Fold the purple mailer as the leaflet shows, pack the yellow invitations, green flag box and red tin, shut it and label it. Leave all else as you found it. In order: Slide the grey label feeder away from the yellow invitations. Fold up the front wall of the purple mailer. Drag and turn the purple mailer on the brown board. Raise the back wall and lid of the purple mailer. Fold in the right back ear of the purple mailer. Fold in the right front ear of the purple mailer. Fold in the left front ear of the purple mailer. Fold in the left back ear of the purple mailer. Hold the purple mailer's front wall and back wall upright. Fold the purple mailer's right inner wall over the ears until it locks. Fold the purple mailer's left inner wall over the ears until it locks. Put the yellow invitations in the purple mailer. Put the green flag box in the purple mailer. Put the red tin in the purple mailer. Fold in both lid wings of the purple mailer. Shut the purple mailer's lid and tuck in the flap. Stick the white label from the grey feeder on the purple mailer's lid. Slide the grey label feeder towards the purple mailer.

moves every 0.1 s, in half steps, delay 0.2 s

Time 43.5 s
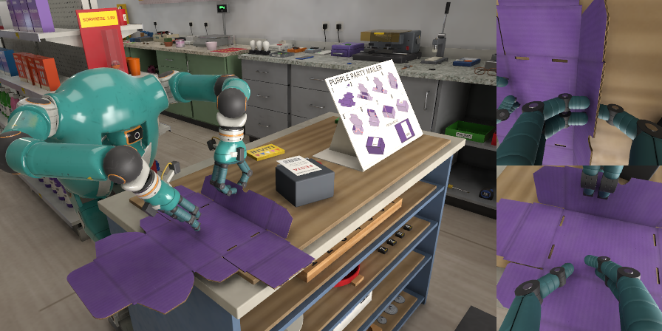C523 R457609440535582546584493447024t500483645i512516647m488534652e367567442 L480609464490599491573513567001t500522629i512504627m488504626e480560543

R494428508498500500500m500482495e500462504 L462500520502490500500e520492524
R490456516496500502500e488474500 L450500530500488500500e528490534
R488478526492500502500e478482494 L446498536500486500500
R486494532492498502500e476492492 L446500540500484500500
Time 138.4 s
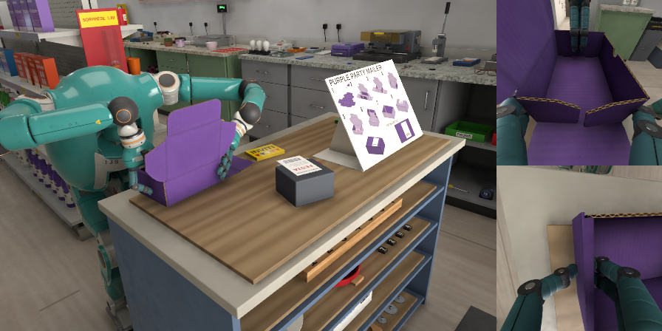C523 R427611479510599511568485572003t500491641i512512644m488512644e350560456 L458611515438551441431499572126t500581642i512420644m488423646e495579624

R500516500492500510500t500517491i500487495m500487495
R500516500
hold
hold
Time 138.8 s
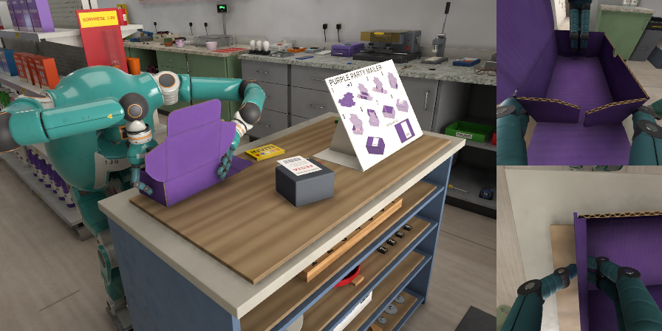C523 R427611480503600504568495573003t500491642i512511643m488511643e353559458 L458611515438551441431499572126t500581642i512420644m488423646e495579624

R500518500
R500520500
R500522500
R500524500
hold
R500524500
hold
hold
R500526500
R500528500
R500530500
R500532500
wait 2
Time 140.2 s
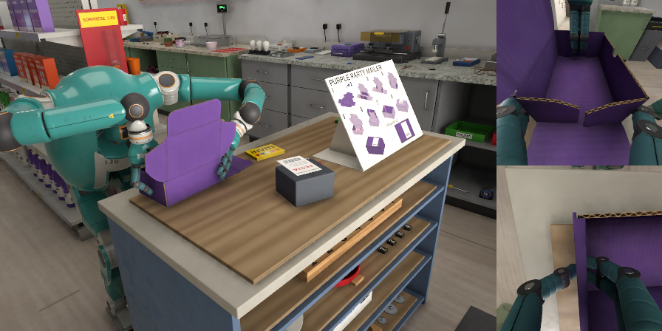C523 R427611480503600503568496573003t500491641i512511643m488511643e354559458 L458611515438551441431499572126t500581642i512420644m488423646e495579624

hold
R500532500496502508500t500518491i500487495m500486495
R500530502490502512500
R502530502488500514500
R502530502488500514500
R500530500488500514500
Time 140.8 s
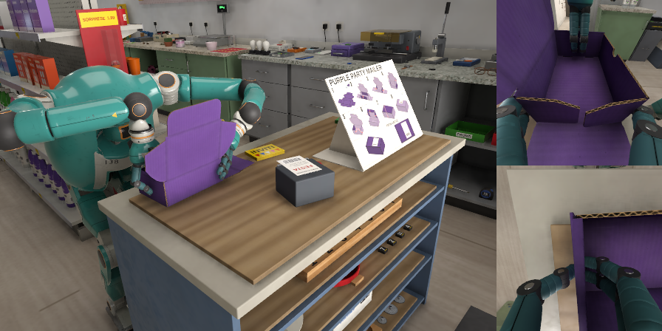C523 R427611480499600498568502573003t500491641i512511643m488511643e357558459 L458611515438551441431499572126t500581642i512420644m488423646e495579624

R500530500488500516500
R500530500488500516500
R500530500490502514500
R500530500492502510500
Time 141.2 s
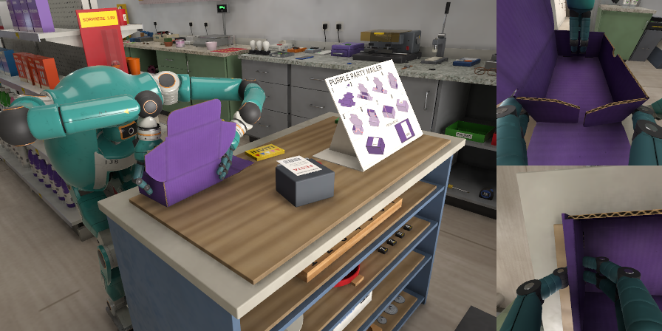C523 R427611480490599489567515572003t500490642i512510642m488510642e364557462 L458611515438551441431499572126t500581642i512420644m488423646e495579624

R498530498494500508500
Rt500521489e506504502
hold
hold
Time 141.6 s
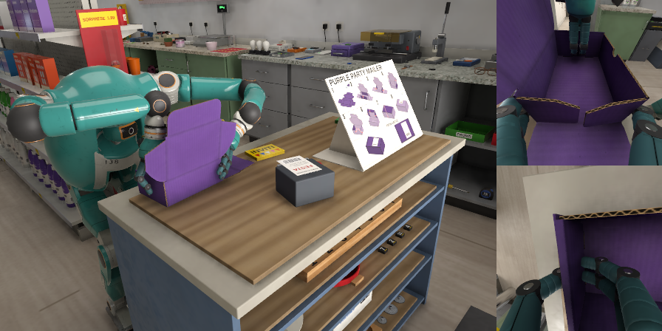C523 R428612480485597483566523571003t500489642i512509642m488509642e367556464 L458611515438551441431499572126t500581642i512420644m488423646e496580624

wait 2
Rt500520490i500491498m500490497
Rt500517492i500493499m500493499
Rt500515494i500495500m500495500
Rt500513494i500496500m500496500
Rt500512495i500497500m500496500
